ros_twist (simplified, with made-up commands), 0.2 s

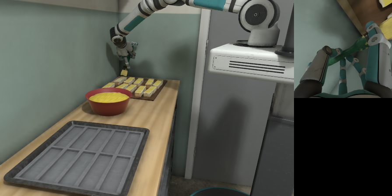R 823 -250 979, 24 -77 -59, 97 25 6, 18, tips 0 -17 147, 89 -29 145, 10 13 147, -11 14 147, -96 -31 142. Base. Camera -24 903 1205, 49 -80 -34, -85 -52 2

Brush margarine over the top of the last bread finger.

twist: {linear: {x: -0.046, y: 0.181, z: 0.015}, angular: {x: 0.00, y: 0.00, z: 0.00}}
gripper: {position: 0.003}
thumb: {thumb_x: 0.000, thumb_y: 0.000, thumb_z: 0.000}
index: {index_x: 0.000, index_y: 0.000, index_z: 0.000}
middle: {middle_x: 0.000, middle_y: 0.000, middle_z: 0.000}
ring: {ring_x: 0.000, ring_y: 0.000, ring_z: 0.000}
little: {little_x: 0.000, little_y: 0.000, little_z: 0.000}
cmd_vel: {linear: {x: 0.000, y: 0.000}, angular: {z: 0.00}}
